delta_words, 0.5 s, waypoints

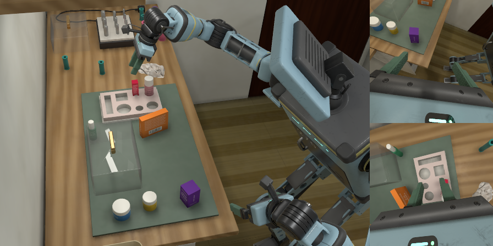R -150 954 1274, -41 91 -11, -24 1 97, 40. L 229 949 678, -30 66 69, 92 2 38, 110. Base. Camera 1155, 3 70 72, 100 -4 0

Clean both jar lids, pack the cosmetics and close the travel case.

R right 3 up 9 near 145 tipnear 1 ccw 3 tipleft 2 open 10 L right 0
